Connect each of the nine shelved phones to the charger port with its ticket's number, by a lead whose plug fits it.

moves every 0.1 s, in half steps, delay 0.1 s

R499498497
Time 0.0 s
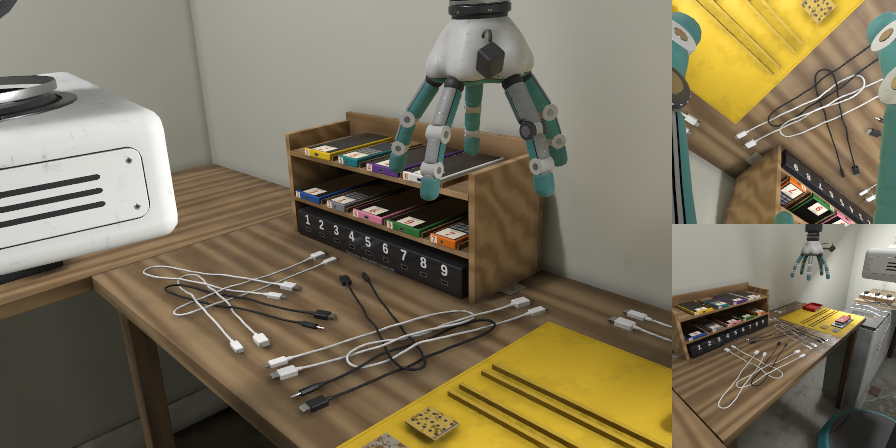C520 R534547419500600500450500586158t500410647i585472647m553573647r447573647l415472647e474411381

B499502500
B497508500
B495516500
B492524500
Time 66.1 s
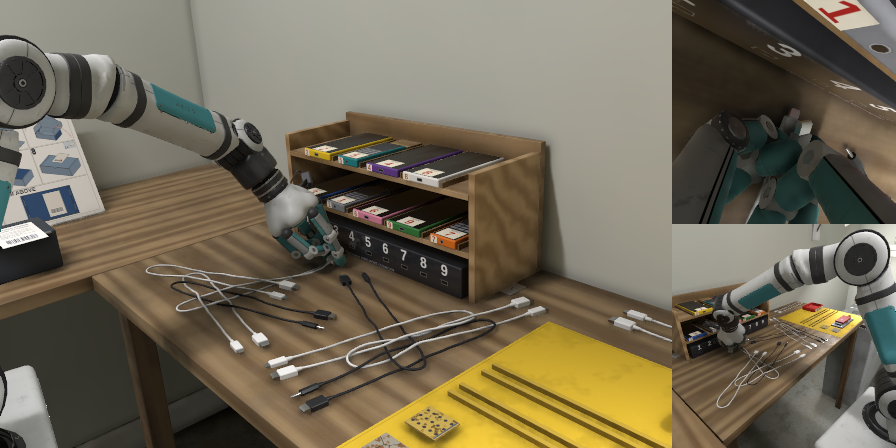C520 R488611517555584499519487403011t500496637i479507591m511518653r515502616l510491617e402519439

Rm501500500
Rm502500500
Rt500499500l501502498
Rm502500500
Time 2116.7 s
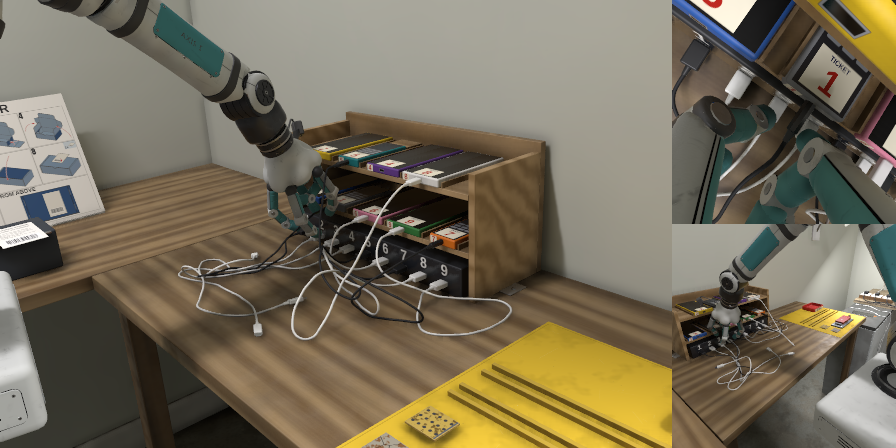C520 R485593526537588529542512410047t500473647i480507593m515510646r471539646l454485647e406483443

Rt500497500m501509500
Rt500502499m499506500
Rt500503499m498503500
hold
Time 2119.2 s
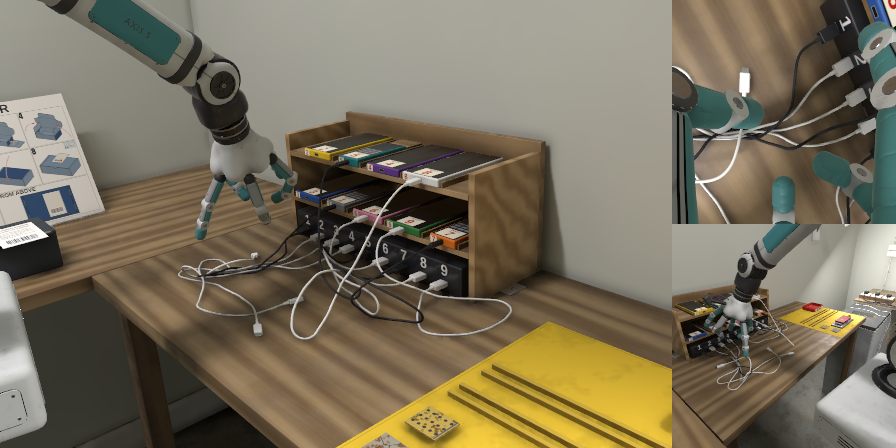C520 R461586518514591539578514440051t500467635i594470643m517523633r477531641l389464630e394475428

R477524501489466503500r503497495
R478522502492466502500r502497498
R478524502490468501500t500501498r501498499
R477522501490470501500t500502500r500500499
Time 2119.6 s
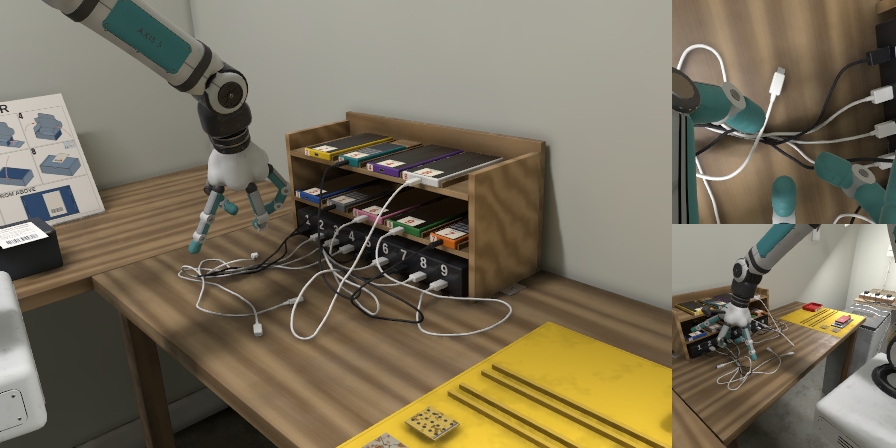C520 R455592519503594534591511461047t500467634i613463629m518524633r482525634l387463629e397477432

R481518501493474501500t500505498i498501502m497497498r502497497l502500501
R487510499494482499500t500500499i500500499m500501500r500500499l501500500
R492504498496490500500t500500499i500500499m499499499r501498499
R498500499t500503498i497501503m498497498r503496498l502501502
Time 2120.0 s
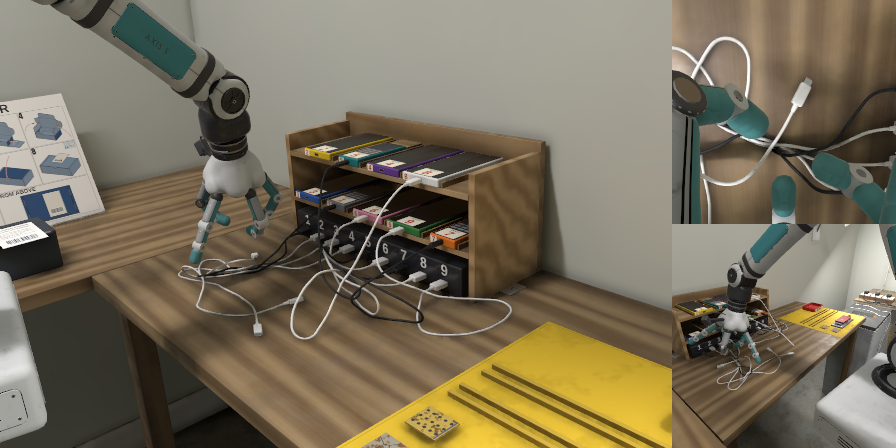C520 R452595519498596528597509476043t500470632i611464630m516523632r483524632l389464630e399479436

Rt500508496i496501504m496493496r505493496l504501503
Rt500508496i494502505l506502505
Rt500497502i502499498m503504502r497504502l497499498
Rr496506504
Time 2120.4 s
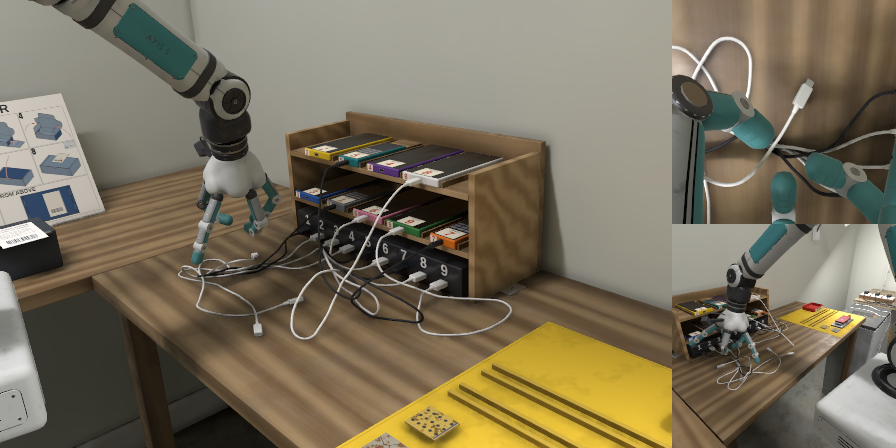C520 R452596519497596527597509477031t500476629i607465634m514518629r486518629l392465633e400479436

hold
hold
Ri501500499
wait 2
Ri497501502r504495503l500500499
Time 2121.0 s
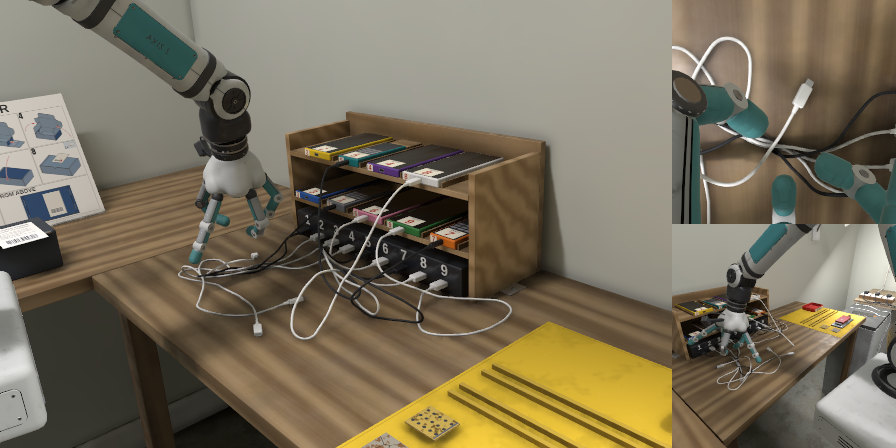C520 R452596519497596528597509477044t500470633i612464629m518524632r483524632l387463629e400479436

Ri484505512l512504510
Ri481506513r503496503l512504510
Ri479507513r500500504l519507514
Ri478507511r498502505l522507512
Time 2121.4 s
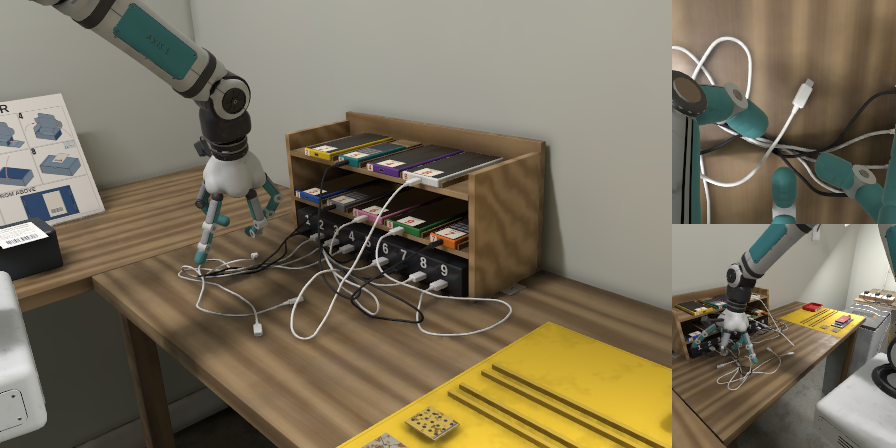C520 R452596519497596528597509477040t500470633i595469642m518524632r486520637l402468641e400479436

Ri477507509r498503505l522507511
Ri477508507r497504505l520506508
Ri476508505r497504505
Ri476508503r497504505
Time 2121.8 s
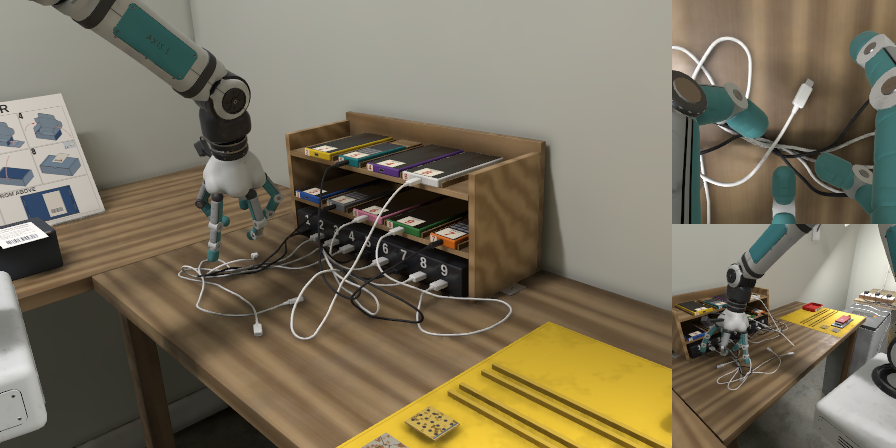C520 R452596519497596528597509477044t500470633i571477651m518524632r483524642l428476654e400479436

Ri476508501r498503503
Ri476508499
Ri476507497l496499499
Ri477507495
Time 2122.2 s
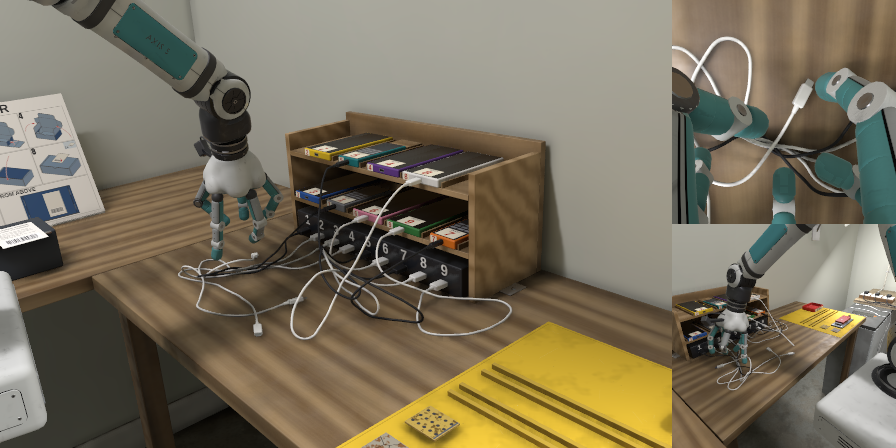C520 R452596519497596528597509477046t500470633i542486653m518524632r480527646l434478655e400479436

Ri478507493
Ri479507491l499500499
Ri480507489
Ri481506488l499500500
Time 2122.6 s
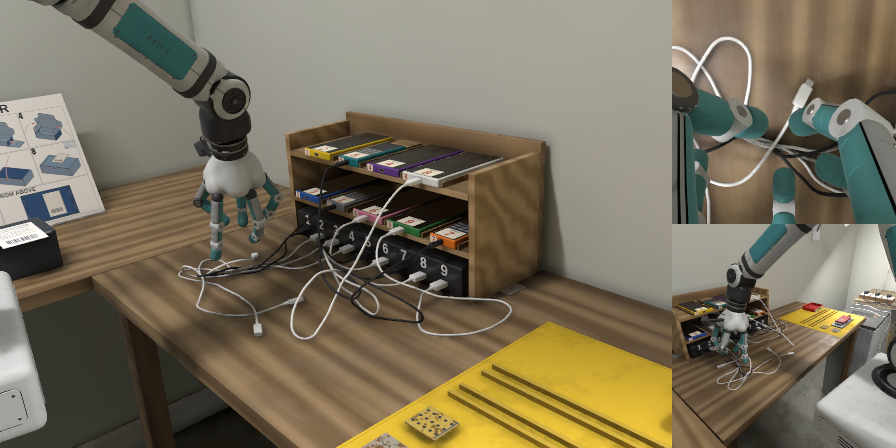C520 R452596519497596528597509477046t500470633i513496643m518524632r480527646l434478655e400479436

Ri482506486l495499499
Ri483505485
Ri485505484l498499499
Ri486505483l501500500
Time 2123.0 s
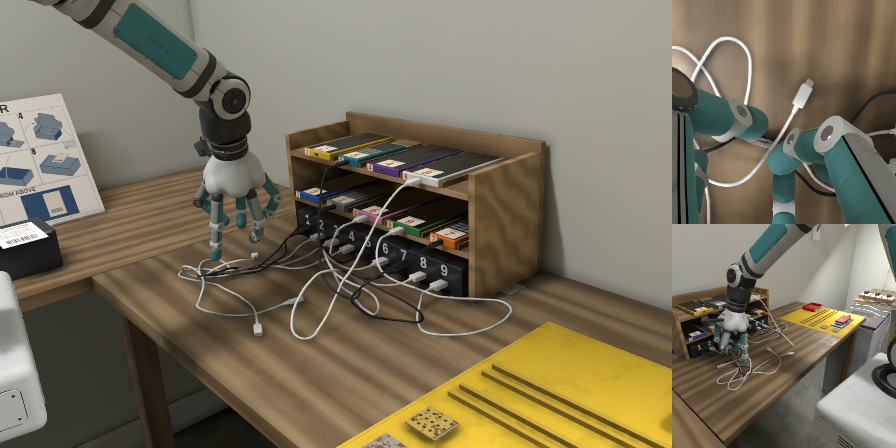C520 R452596519497596528597509477046t500470633i494502628m518524632r480527646l430478654e400479436

Ri488504482l504501500
Ri491503484l506502501
Ri495502487l507502501
Ri498501490l508503500
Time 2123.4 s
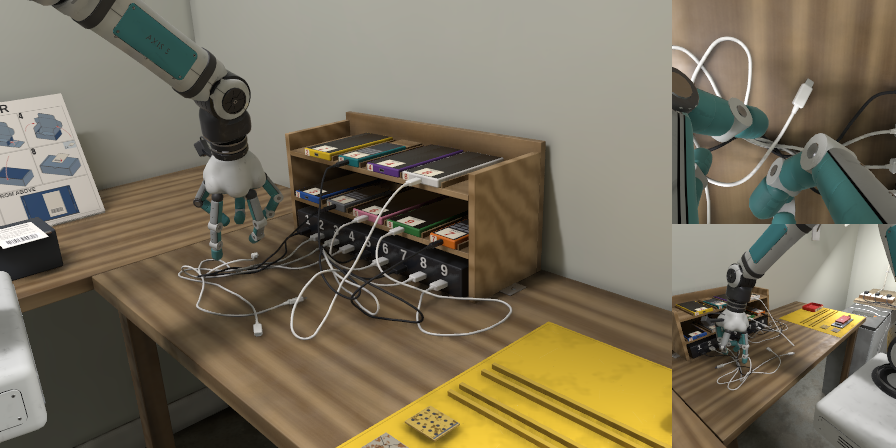C520 R452596519497596528597509477046t500470633i480507606m518524632r480527646l436479655e400479436

Ri500500491
Ri500500492l506502500
Ri501499493l508502499
Rl508502499
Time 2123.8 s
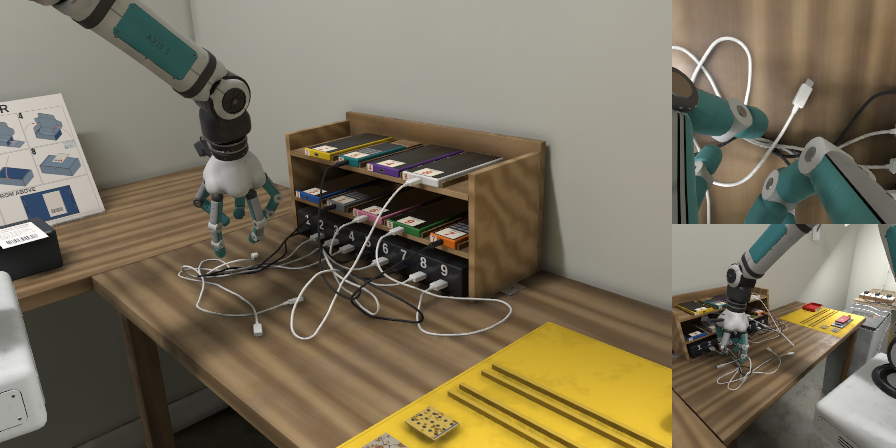C520 R452596519497596528597509477046t500470633i480507596m518524632r480527646l445482655e400479436

Rl507502499
Ri500500499l507502498
Rl507502498
Rr507491500l497499497
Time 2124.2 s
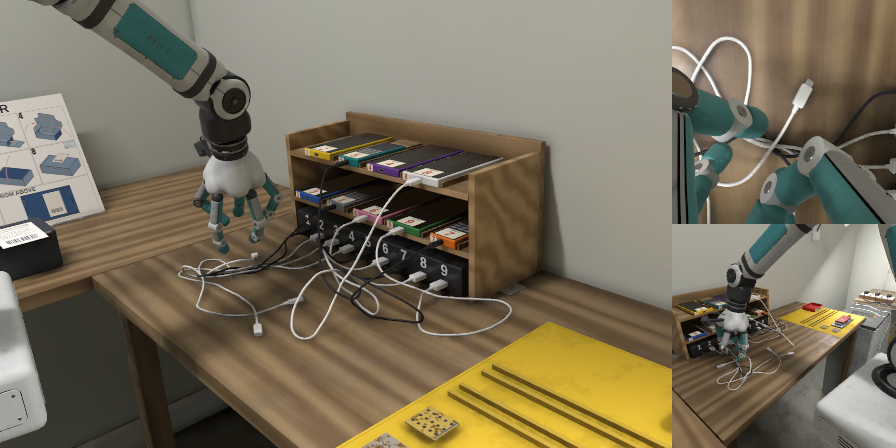C520 R452596519497596528597509477046t500470633i480506593m518524632r480527646l454485653e400479436

Rr506492501l522507495
Rr512483490l521507496
Rr512483489l522507494
Rr512483488l521507491
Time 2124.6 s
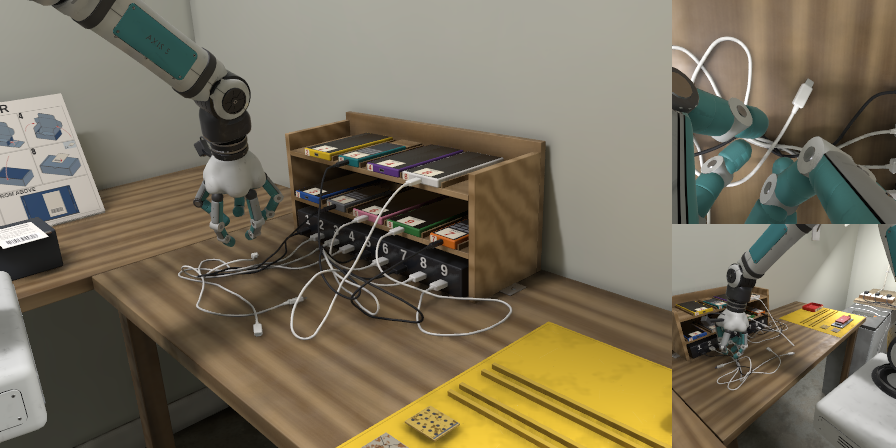C520 R452596519497596528597509477036t500470633i480506593m518524632r489515642l471491649e400479436

Rr511485486l520507490
Rr510486485l519506488
Rr509487484l518506487
Rr508489483l517506485
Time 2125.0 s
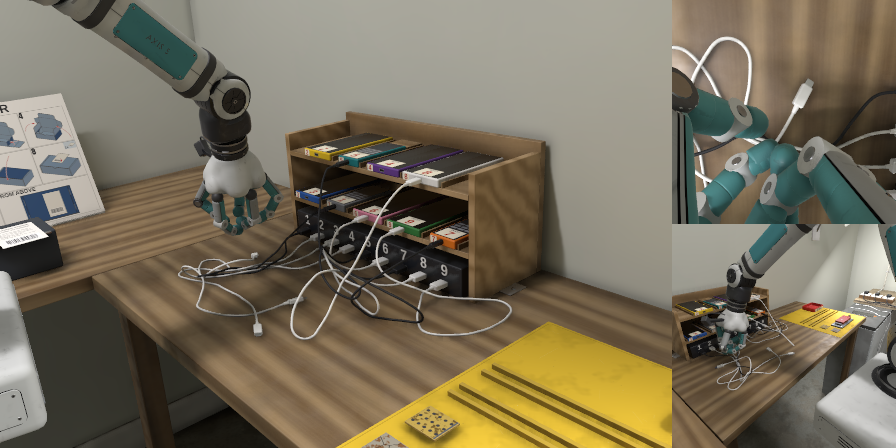C520 R452596519497596528597509477029t500470632i480506593m518524632r505494623l495498636e400479436

Rr507490482l516505484
Rr506491482l515505484
Rr504492483l514506483
Rr503493484l513507483
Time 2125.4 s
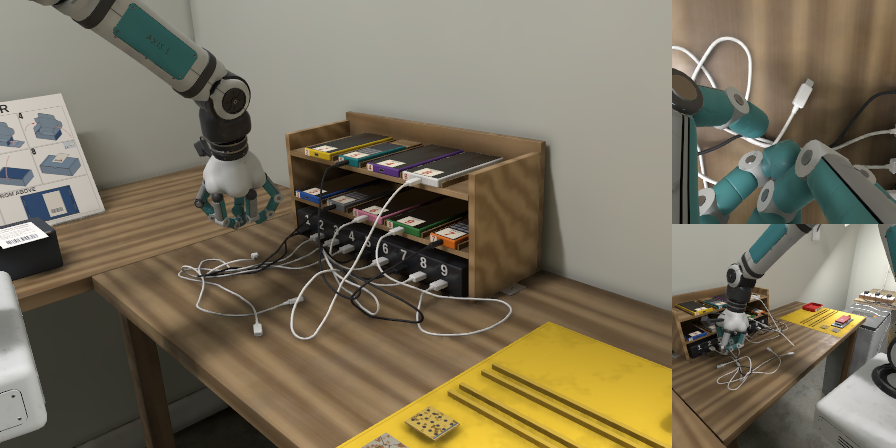C520 R452596519497596528597509477034t500470633i479507588m518524632r510489613l505499629e400479436

R499500497502500501500r502493485l512507483
R505516503511500504500r502494484l512507482
R514534508523500508500l512507482
R518542508526500510500
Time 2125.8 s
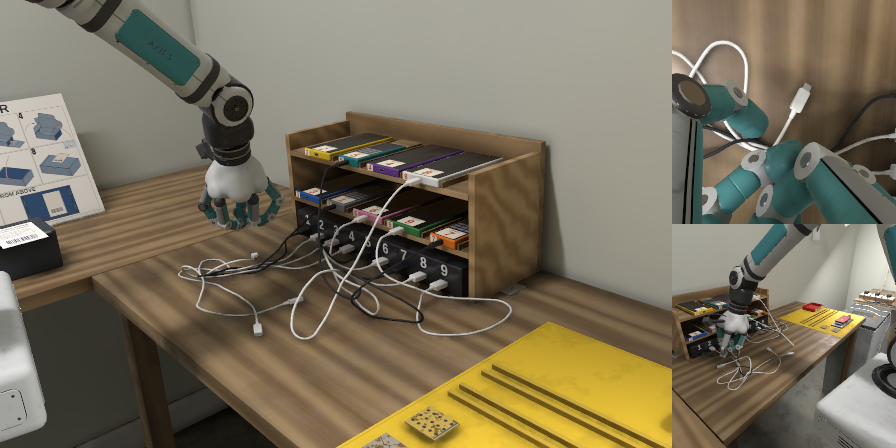C520 R453599521494593536596515478034t500470633i478507586m518524632r510489611l507499627e403480437

R517538507526502507500r502494484
R510520503516502504500l512507482
hold
R499498497
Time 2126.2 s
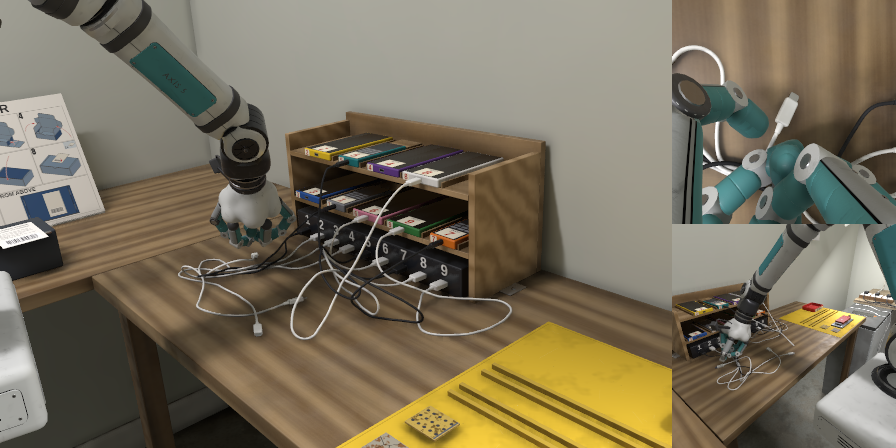C520 R455605523491588546595521479034t500470633i478507585m518524632r510489610l508499626e407482439

Rl512508482
hold
hold
Rr502494484
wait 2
Rr498501509l492501509
Rr491510517l482498514
Rr491510517l481498514
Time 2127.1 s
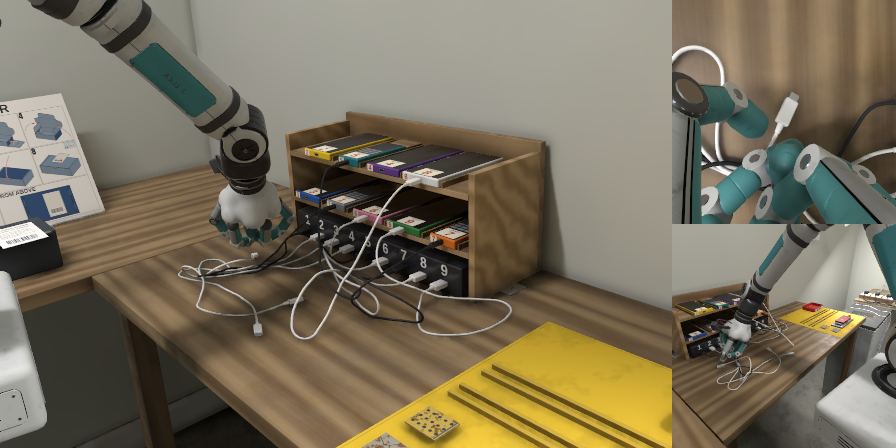C520 R455605522491588546595521479032t500470633i479507589m518524632r508490617l502499634e407482439

Rr490512516l483496510
Rr490514514l484495507
Rr489515513l484495505
Rr488516512l487496504
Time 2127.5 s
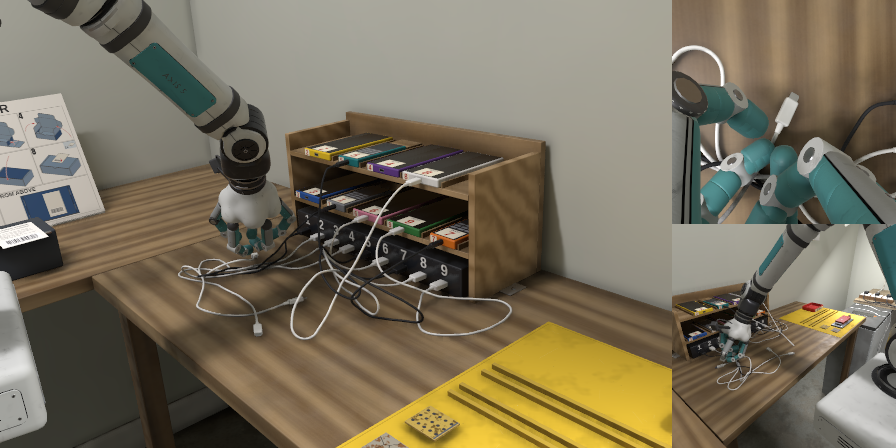C520 R455605522491588546595521479027t500470633i480506593m518524632r497504634l484495644e407482439

Rr488516510
Rr491512508
Rr495507504l498499500
hold
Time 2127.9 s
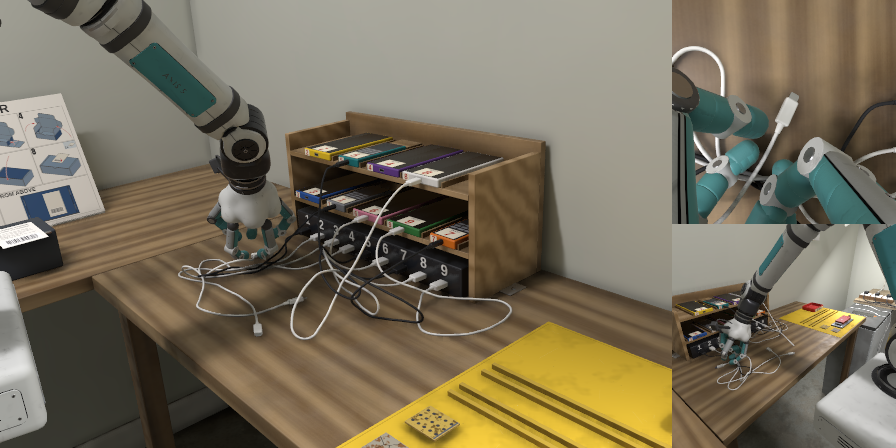C520 R455605522491588546595521479041t500470633i480506593m518524632r485521646l474492647e407482439

hold
Rr506492501l510503501
Rr512484490l519506491
Rr512483489l520507489
Rr512484488l519506488
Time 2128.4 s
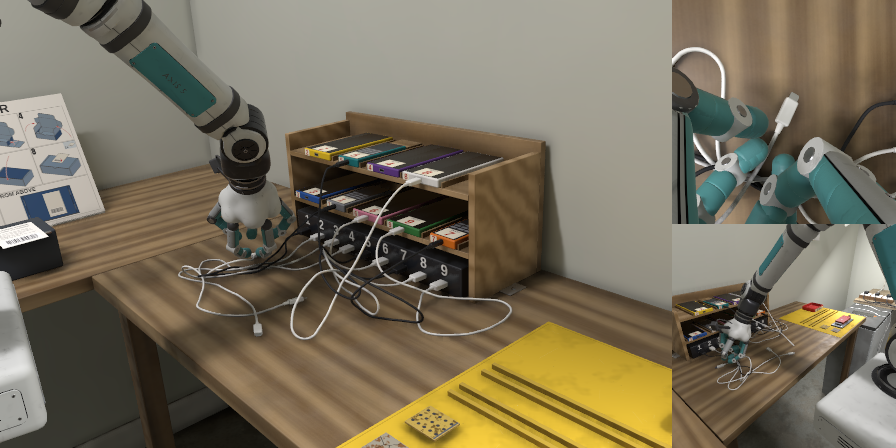C520 R455605522491588546595521479031t500470633i480506593m518524632r493509640l489496641e407482439

Rr511485486l517506486
Rr509485485l516507485
Rr507484484l515509485
Rr505484484l513510484
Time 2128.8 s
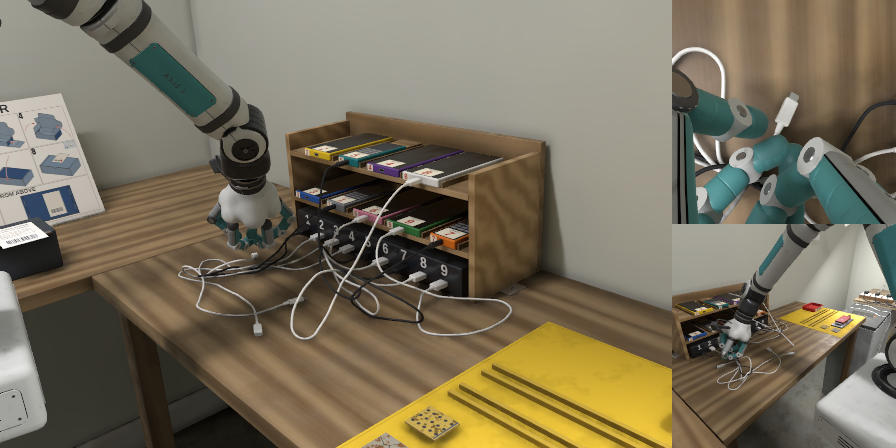C520 R455605522491588546595521479029t500470632i480506593m518524632r506503630l502494631e407482439

Rr503484483l512511484
Rr502484483l511512484
Rr501484483l510513483
Rr500484483l510513483
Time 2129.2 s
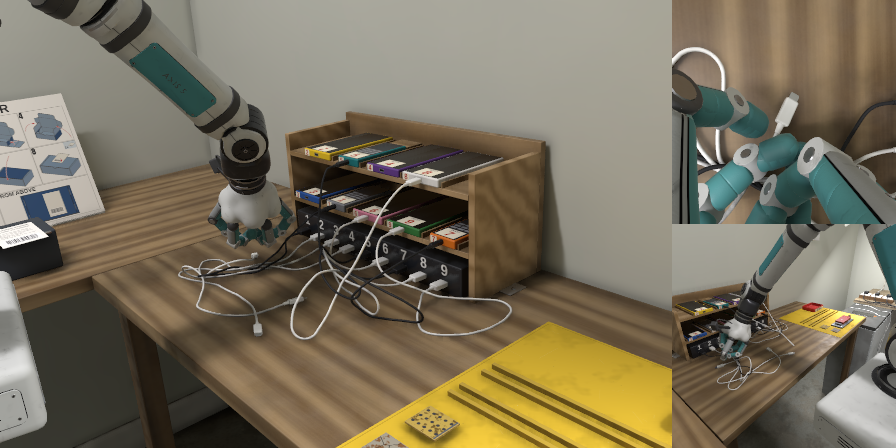C520 R455605522491588546595521479032t500470633i480506593m518524632r512501624l508492625e407482439

Rr499483483l509514483
Rr498484483l509514483
Rr498484483l508514483
Rr498484483l508514483
Rr497484483l508514483
Rr497484483l507514483
Rr497484483
Rr497484483l507515483
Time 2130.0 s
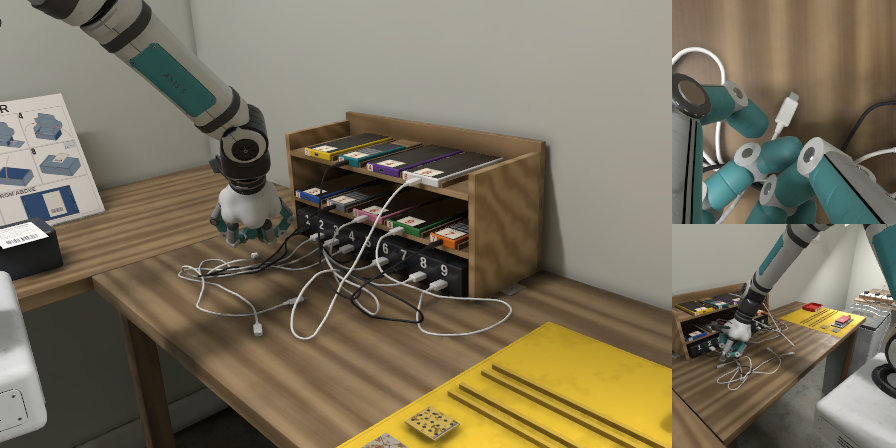C520 R455605522491588546595521479034t500470633i480506592m518524632r515500617l511491618e407482439

hold
hold
Rr498487487l506512488
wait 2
Rm496494502
hold
Rm492489492
Rm492489491
Rm492490491
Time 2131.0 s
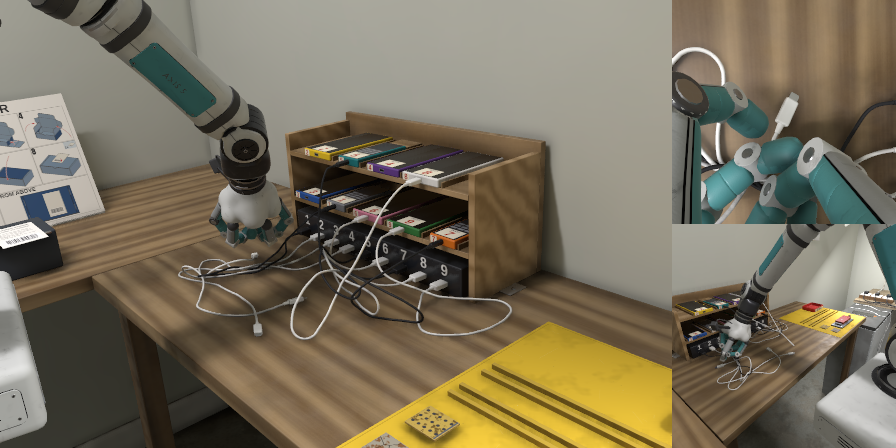C520 R455605522491588546595521479029t500470633i480506592m513518632r515500617l511491618e407482439

Rm493491491l506512488
Rm493491490
Rm492491490l506512488
hold
Rm492491490r497488487
Rl505512488
Rm492491490
R498500499m496496496r499495495l503505495
R498508503500496500500l503505495
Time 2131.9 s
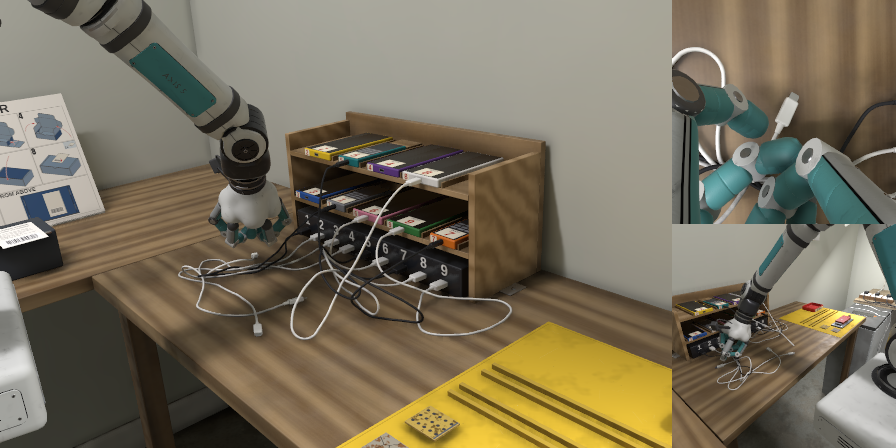C520 R455605523491588546595521479025t500470633i479506591m511513629r515499615l510490616e407482439

R498520508501492498500
R496530511501490498500m496496496
R494536515500490500500
R496530511502492501500
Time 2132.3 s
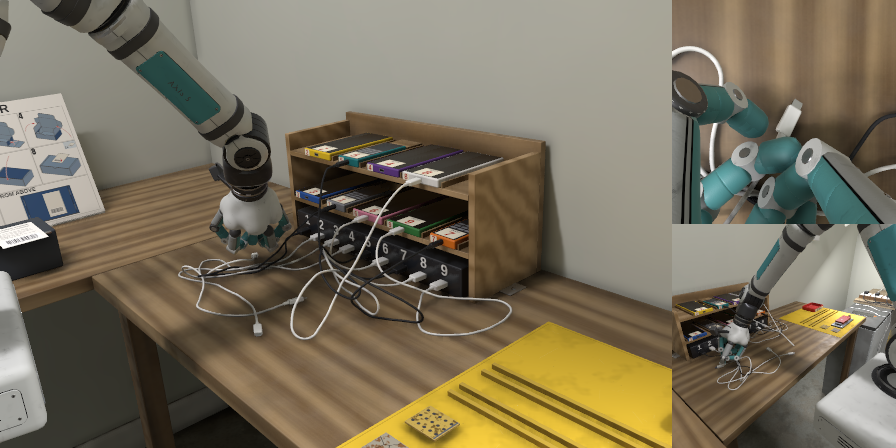C520 R455609524489588546597521484025t500470633i479506591m511513630r515499615l510489616e410484442

R497522505
R499512502
R498504499
hold
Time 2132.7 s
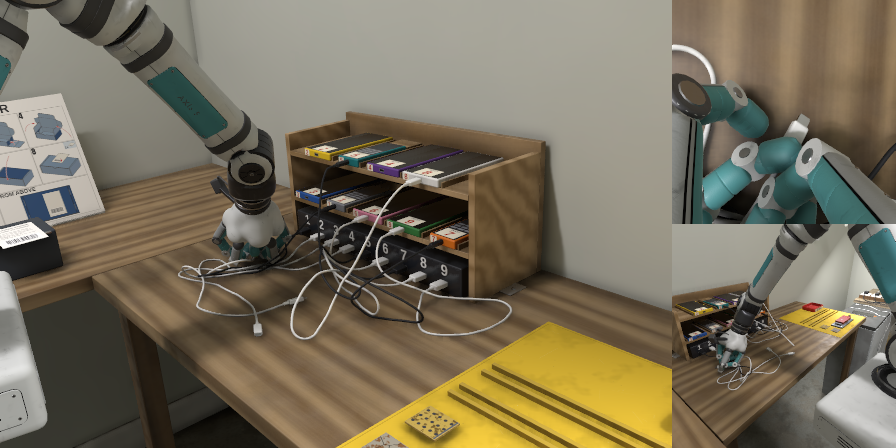C520 R454615527487588546597521487025t500470633i479506591m511513630r515499615l510489617e413487446

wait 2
Rt500503504
hold
Rt500507500
Rt500510496
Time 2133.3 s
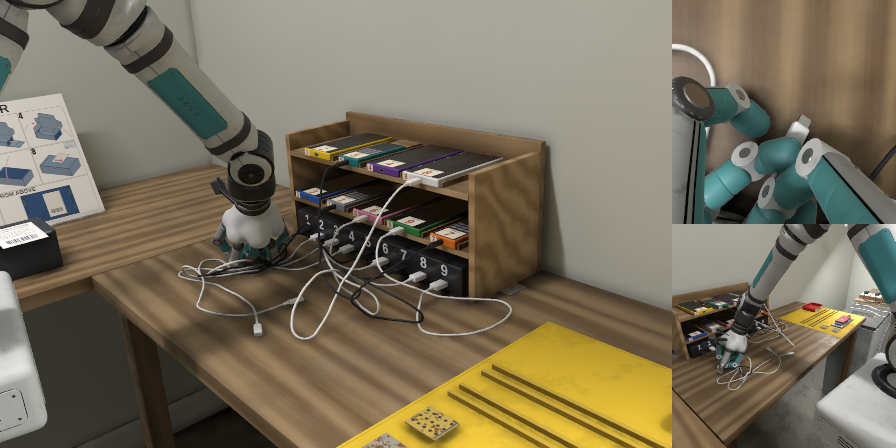C520 R454615527487588546597521487023t500473636i479506591m511513630r515499615l510489616e413487446

Rt500510496
Rt500509496
Rt500509495
Rt500509495l502505495
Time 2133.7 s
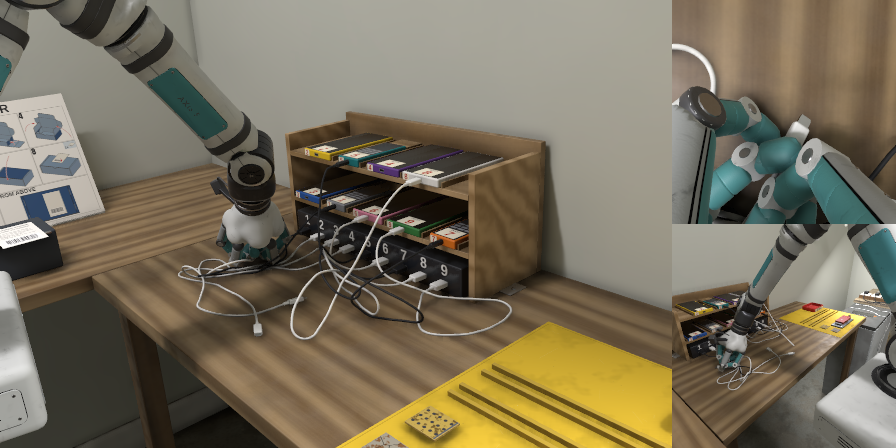C520 R454615527487588546597521487016t500483632i479506591m511513630r515499615l510490616e413487446

Rt500509495
Rt500509495l502505495
Rt500509494
Rt500509494
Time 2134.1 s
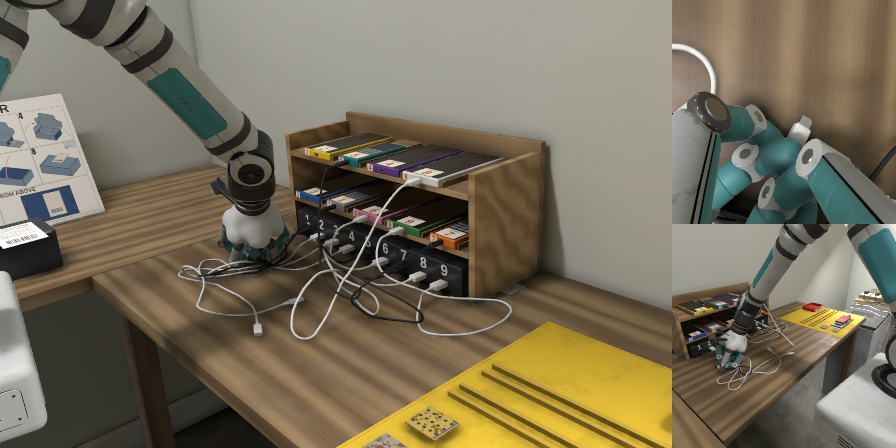C520 R454615527487588546597521487013t500488631i479507591m511513630r515500615l510490616e413487446

Rl502505495
Rt500509495
Rt500509494l502505495
Rt500509494m496496496
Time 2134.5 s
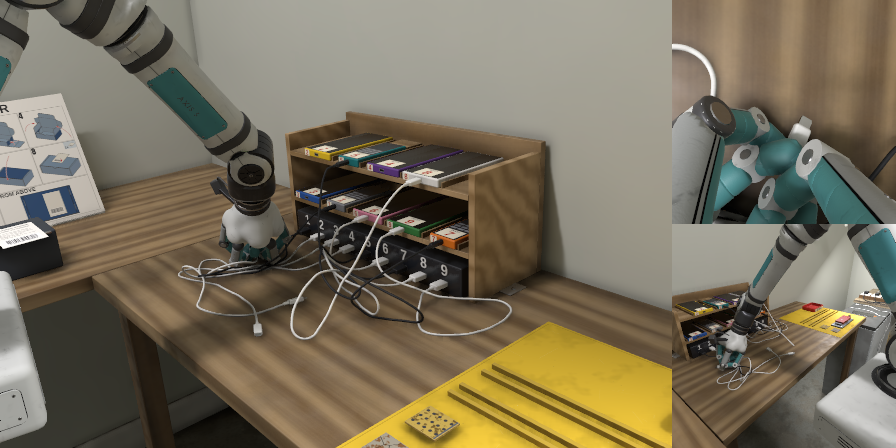C520 R454615527487588546597521487012t500490632i479507591m511513630r515500615l510490616e413487446

Rt500509494m496496496
R501500498m498497498
Rt500509494
R499502497t500509494
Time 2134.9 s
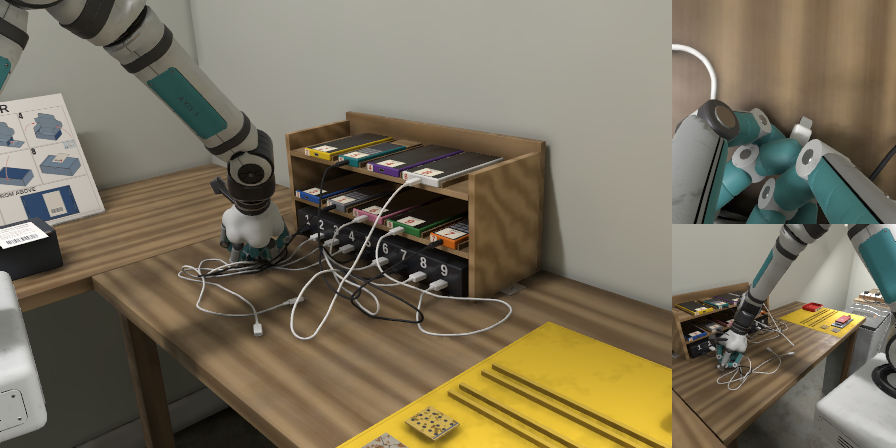C520 R454615527487588546597521487012t500491632i479507591m511514631r515500615l510490616e413487446

R499504497m497497497
Rr499494495
Rt500506496
hold
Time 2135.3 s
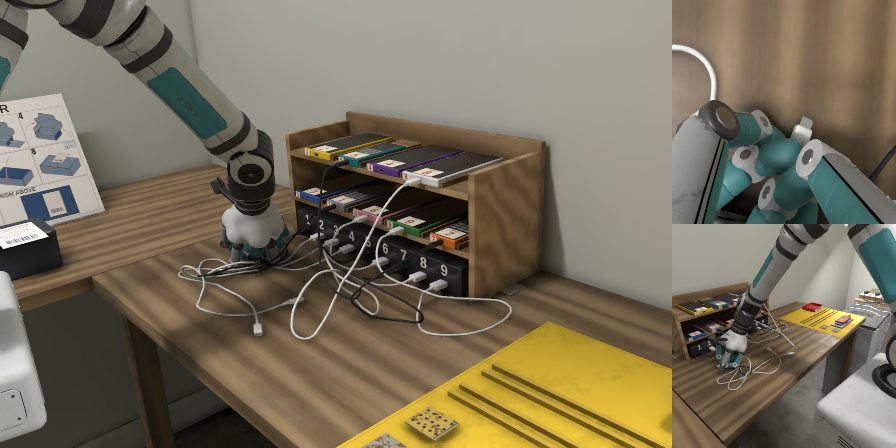C520 R454615527487588546597521487012t500492632i479507591m511515631r515500615l510490616e413487446

R501494498r499494495l502505495
R499484497
R499474497
R499472497
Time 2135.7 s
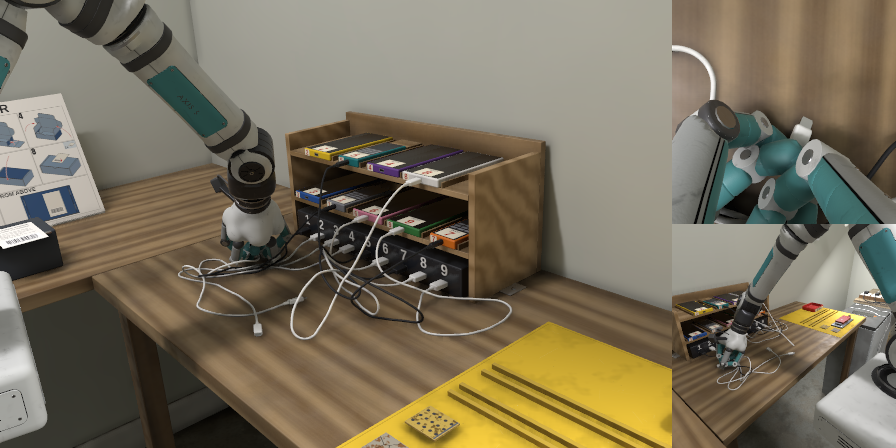C520 R454613526487588546597521487011t500492633i479507590m511515631r515501615l510491616e412486444

R498482499r499494495
hold
Rl502505495
hold
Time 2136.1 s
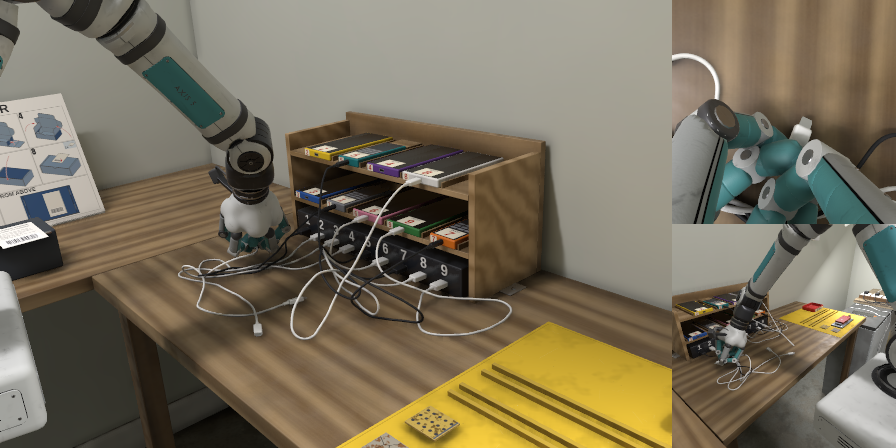C520 R454610527487588546597521487011t500492633i479507590m511515631r515501615l510491616e411485444

hold
Rm498497498
R500496496500502500500
R504484493500512500500
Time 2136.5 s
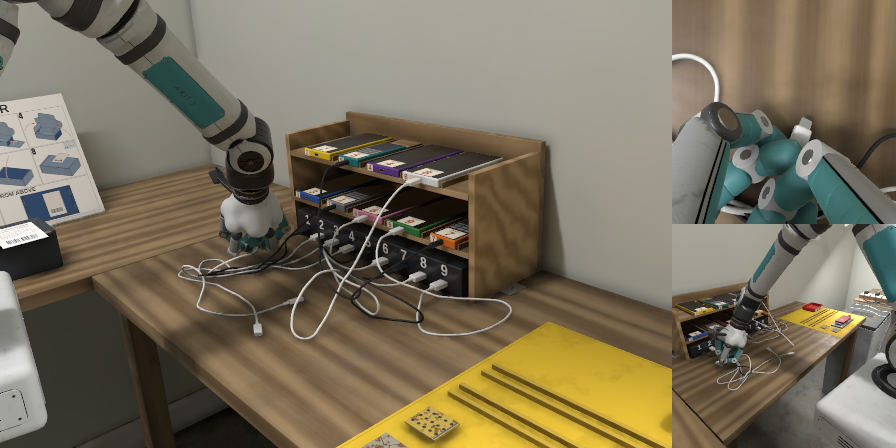C520 R454610527487588546597521487012t500492633i479507590m511515631r515501615l510491616e411485444

R507470488501524498500
R506464485503528499500
R506468485502528501500
R506480485503524502500
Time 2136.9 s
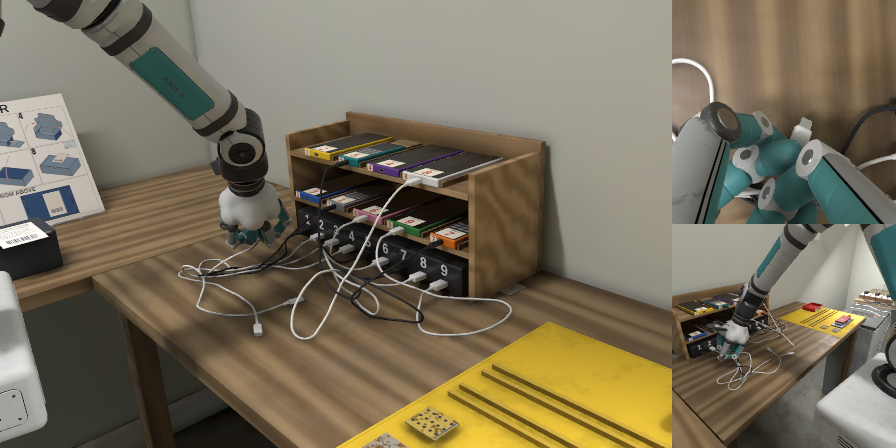C520 R456604524495587548593521471011t500492633i479507590m511515631r515501615l510491616e406481438

R504488484506520501500
R504492480509524500500
R506492473513528501500
R506490469513530501500
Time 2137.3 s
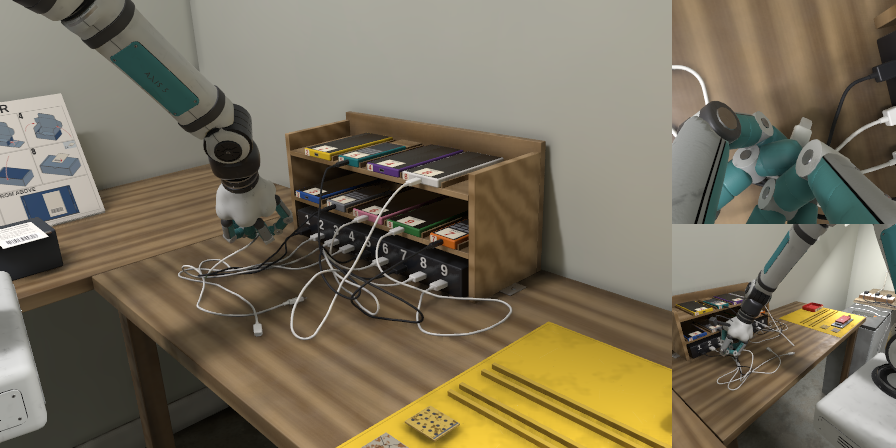C520 R457602521504585553586524455011t500492633i479507590m511515631r515501615l510491616e402479434

R506490469510532499500
R505490471507532499500
R505492471507530499500
R508494470505530498500
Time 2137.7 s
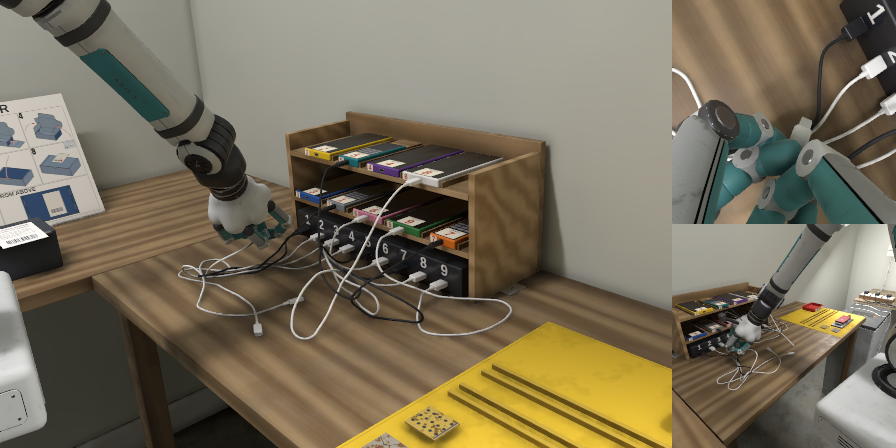C520 R459600516516581557575528440011t500492633i479507590m511515631r515501615l510491616e398477430

R508496470503530499500
R505496471502530501500
R505498471501528503500
R507498472499528502500
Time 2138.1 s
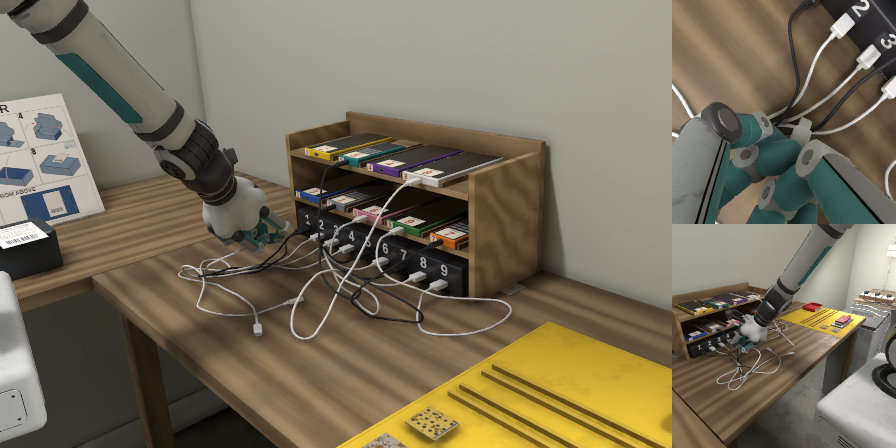C520 R461599509528579554559530425012t500492632i479507590m511515631r515501615l510491616e394475426

R507498474500528500500
R504498480500522500500
R502498485500514500500
R502498488500510500500
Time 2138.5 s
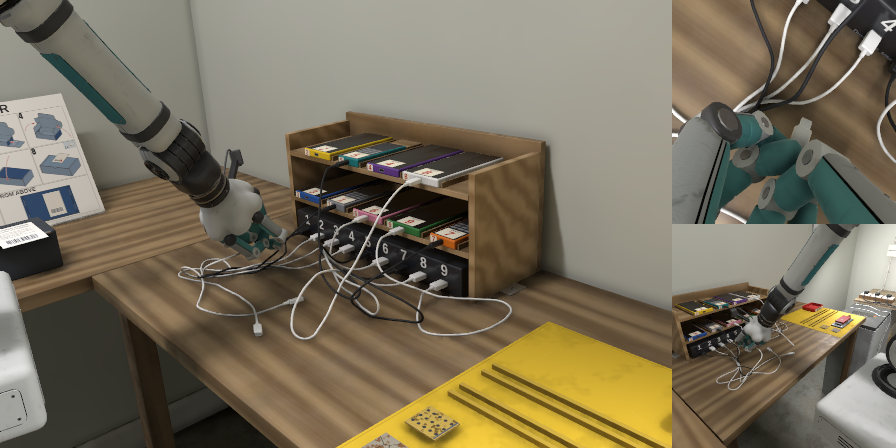C520 R463599504538580547542530415011t500492633i479507590m511515631r515501615l510491616e392474424

R504498489500510500500
R503500490500510500500
R502502485500514500500
R504500477501520503500
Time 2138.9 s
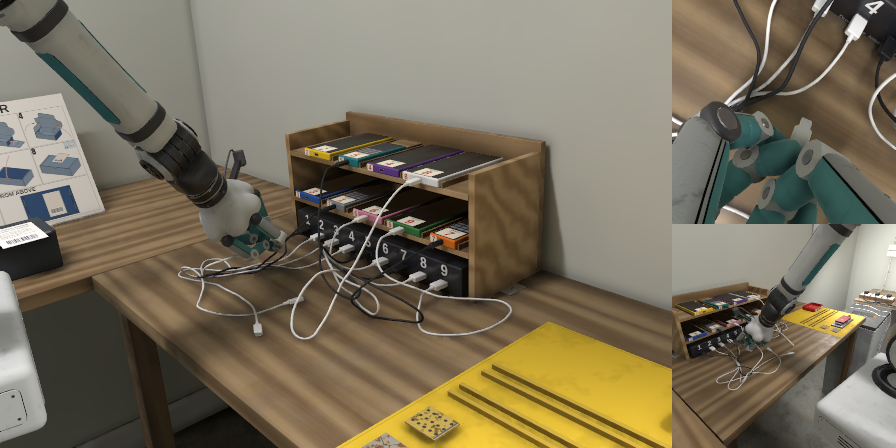C520 R463599502541580544536530412011t500492633i479507590m511515631r515501615l510491616e391474424

R507498472502526501500
R507498472501528498500
R507498472501528498500
R507502472500530500500
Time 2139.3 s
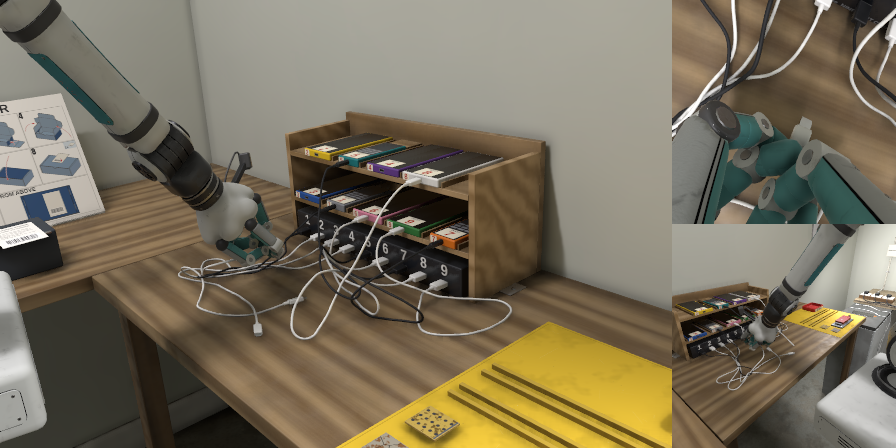C520 R465599497548580536520531407011t500492633i479507590m511515631r515501615l510491616e390474423

R508506473498530503500
R508510473497530505500
R508512473494530506500
R508514473493530508500m498497498
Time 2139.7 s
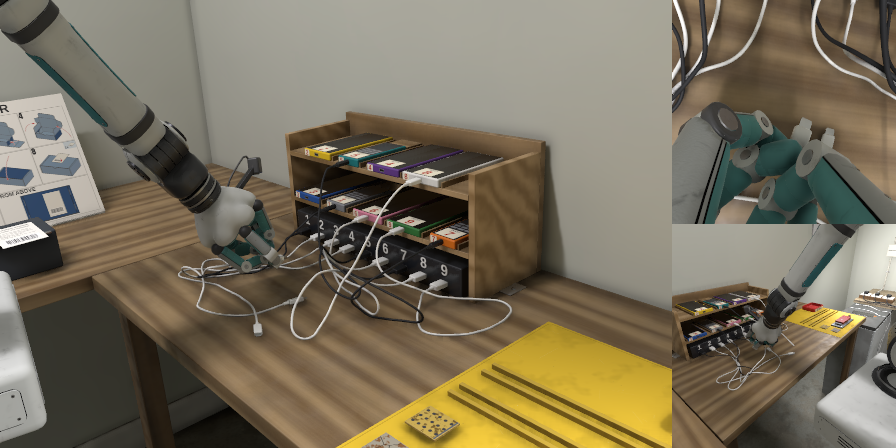C520 R467601490553582522494529405011t500492633i479507590m511515631r515501615l510491616e391474424

R508516473495530509500
R508516473494530510500
R508514477494528510500
R506512481495524509500
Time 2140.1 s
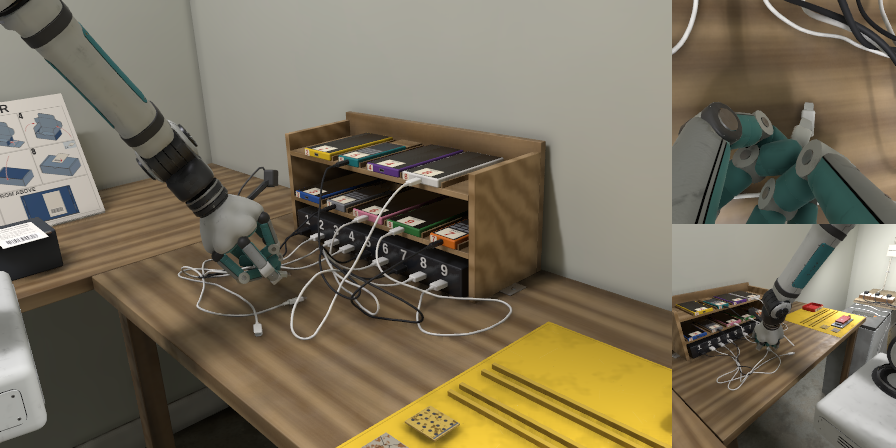C520 R469605484551586508473525407011t500492633i479507590m511515631r515501615l510491616e393475427

R505506487497516505500
hold
R499498497
hold
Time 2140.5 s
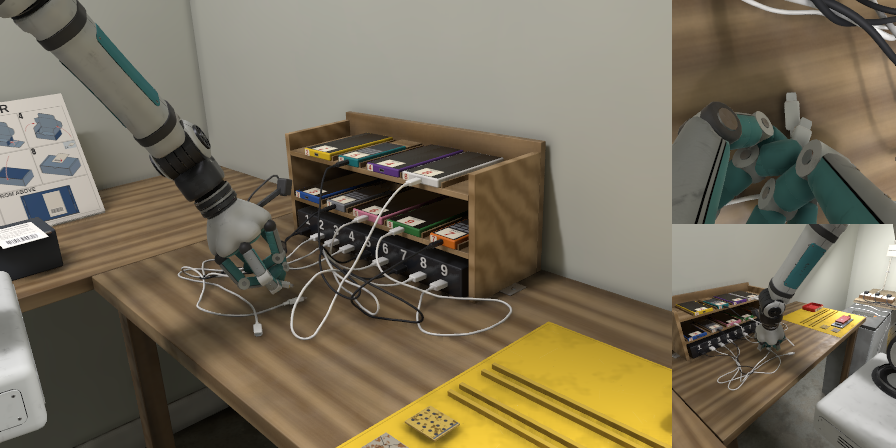C520 R470607482548588500461521410011t500493633i479507590m511515631r515501615l510491616e395476430

hold
hold
R498498495502506501500
R498498492502516501500
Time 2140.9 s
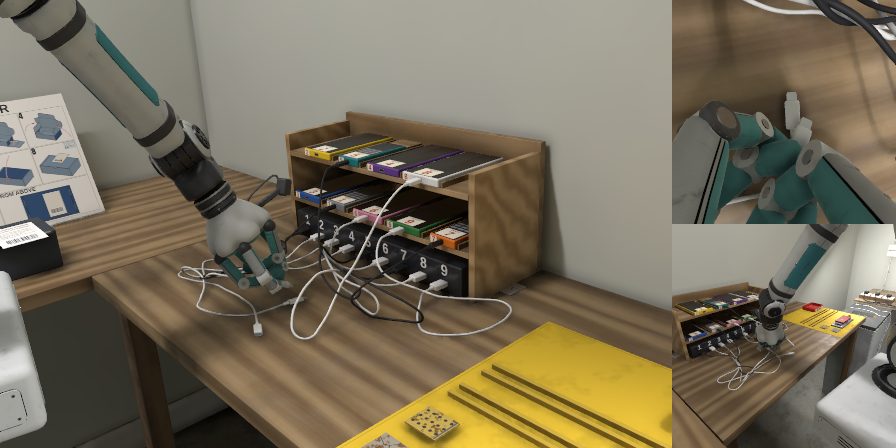C520 R470607482548588500461521410011t500493633i479507590m511515631r515501615l510491616e395476430

R497498489500524500500
R496498486500530500500
R495498484500532500500
R495498484500534500500
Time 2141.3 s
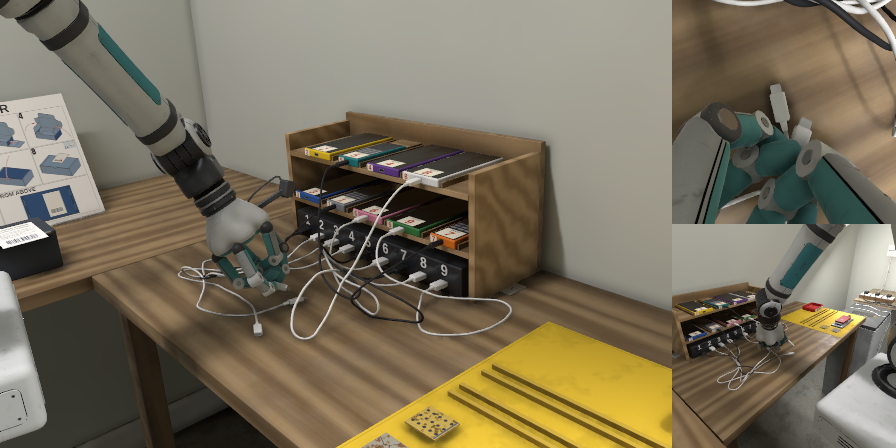C520 R469607479546588490442521422011t500492633i479507590m511515631r515501615l510491616e396477432

R495498484500534500500
R495498484500532500500
R495498484500532500500
R495498484500532500500
